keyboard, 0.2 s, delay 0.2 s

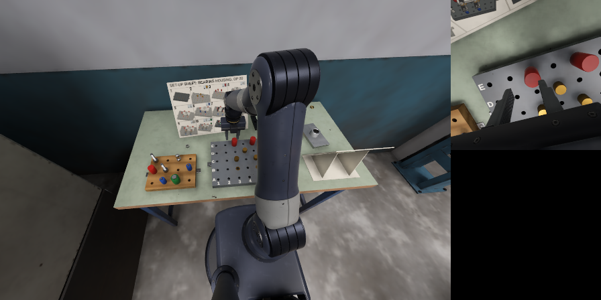R 35 591 495, 1 100 0, 100 -1 8, 43. Base. Head -5 55. Camera 695, 0 82 57, 100 0 0

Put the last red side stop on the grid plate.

> a43 r3 s18
